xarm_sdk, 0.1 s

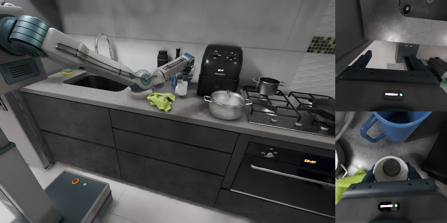R 683 -652 981, 30 16 -94, 47 -88 0, 78. L 451 377 1199, 0 0 -100, 0 -100 0, 110. Camera -368 -835 1411, 82 22 -52, 28 -96 3
right.set_servo_cartesian([682.6, -651.7, 981.2, -180.0, -20.1, 28.1])
right.set_gripper_position(604)
left.set_servo_cartesian([450.9, 377.0, 1199.1, -179.9, 0.1, 0.0])
left.set_gripper_position(850)

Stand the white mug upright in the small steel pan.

right.set_servo_cartesian([682.3, -651.8, 985.8, -180.0, -20.2, 28.1])
right.set_gripper_position(527)
left.set_servo_cartesian([450.8, 377.4, 1198.9, -180.0, 0.1, 0.0])
